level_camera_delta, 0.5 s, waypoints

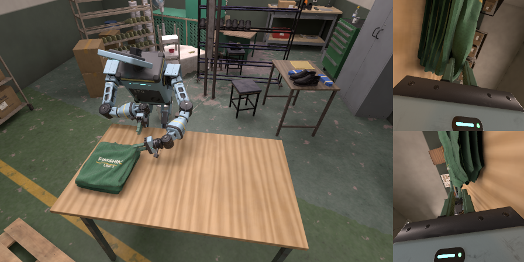R -389 934 1081, -5 23 -97, 3 97 23, 19. L -377 949 936, -97 21 -8, -21 -98 -4, 20. Base. Camera 1045, 1 65 76, 100 -1 0

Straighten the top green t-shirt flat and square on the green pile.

R500500500500500500500 L508494500500500500506 B500500500
